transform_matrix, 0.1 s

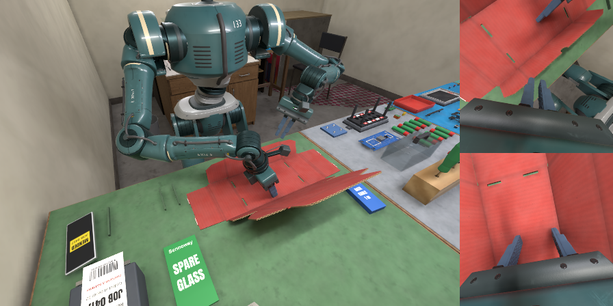R 446 13 820, -1 39 -92, 100 2 0, 60. L 315 143 902, -4 -39 -92, -75 -59 29, 10. Base. Camera 797 -278 1330, -70 32 -64, 42 91 -1
right matrix: -0.018 1.000 -0.006 0.446 0.921 0.019 0.388 0.013 0.388 0.001 -0.922 0.820; gripper: 0.060
left matrix: 0.658 -0.752 -0.040 0.315 -0.703 -0.594 -0.392 0.143 0.271 0.286 -0.919 0.902; gripper: 0.010
base: 0.000 0.000 0.000

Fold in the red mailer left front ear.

right matrix: -0.018 1.000 -0.007 0.445 0.925 0.019 0.381 0.013 0.381 0.000 -0.925 0.805
left matrix: 0.856 -0.514 -0.053 0.304 -0.475 -0.743 -0.471 0.162 0.203 0.429 -0.881 0.896; gripper: 0.000
